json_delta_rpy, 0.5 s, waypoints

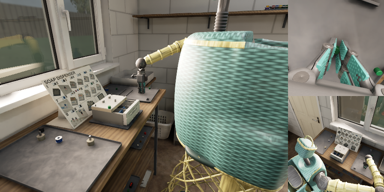R 667 -325 920, -1 0 -100, 27 -96 0, 11. Base. Camera -110 729 1397, 54 -76 -37, -81 -58 -1

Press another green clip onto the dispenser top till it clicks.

{"arm": {"position": {"x": -6.3, "y": 19.6, "z": 39.8}, "rotation": {"roll": 0.0, "pitch": -0.1, "yaw": 0.0}, "grip": 0.00}}
